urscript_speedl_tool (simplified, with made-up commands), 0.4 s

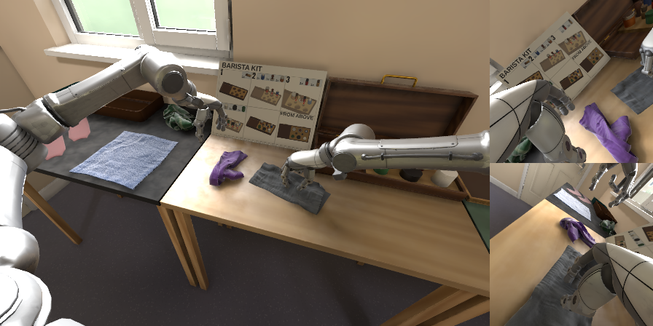R 157 518 478, -5 100 2, -87 -5 49, 21, tips 16 32 134, 26 69 135, 6 69 135, -11 44 71. L -102 383 573, 0 100 0, -57 0 -82, 69, tips 12 -8 134, 25 -94 136, 7 -93 136, -11 -43 72. Base. Head 17 41. Camera 548, 0 66 75, 100 0 0

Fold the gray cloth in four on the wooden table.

right: speedl(in_tool([-0.004, 0.008, 0.000, 0.02, -0.01, 0.03]), a=5)
right: rq_move(180)
right: set_thumb([-0.001, -0.009, 0.000])
right: set_index([0.000, 0.009, 0.000])
right: set_middle([0.000, 0.008, 0.000])
right: set_ring([0.000, 0.000, 0.000])
left: speedl(in_tool([0.000, 0.000, 0.000, 0.00, 0.00, 0.00]), a=5)
left: rq_move(84)
left: set_thumb([0.000, 0.000, 0.000])
left: set_index([0.000, 0.000, 0.000])
left: set_middle([0.000, 0.000, 0.000])
left: set_ring([0.000, 0.000, 0.000])
set_base([0.000, 0.000, 0.000])
set_head([0.00, 0.00])
